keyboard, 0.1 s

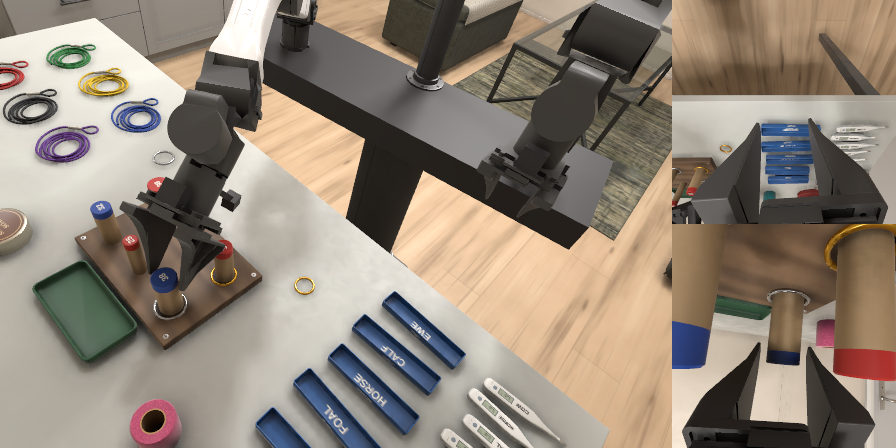R -148 496 319, -35 58 -74, 91 1 -42, 46. L 312 411 437, -15 97 -18, 79 1 -61, 48. Camera 574, 11 75 65, 99 -14 0

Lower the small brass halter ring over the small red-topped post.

R> d15 r24 w2 k1 q2
